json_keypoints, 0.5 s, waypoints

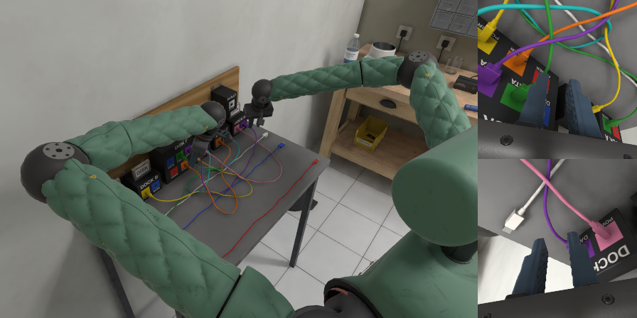R 936 -213 80, 33 -9 -94, 26 97 0, 23. L 806 126 116, 20 28 -94, -81 58 0, 21. Camera -11 442 875, 64 -40 -65, -50 -86 3
{"right": {"points": [896.5, -202.4, 192.3, 930.9, -233.3, 79.5, 942.0, -192.1, 79.7]}, "left": {"points": [781.7, 92.8, 228.7, 789.7, 138.1, 116.1, 822.7, 114.3, 116.2]}}

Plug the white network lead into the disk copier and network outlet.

{"right": {"points": [900.2, -206.8, 191.8, 922.2, -248.0, 79.2, 946.3, -212.8, 79.1]}, "left": {"points": [753.3, 171.4, 221.8, 744.6, 216.5, 109.1, 783.8, 205.7, 109.2]}}
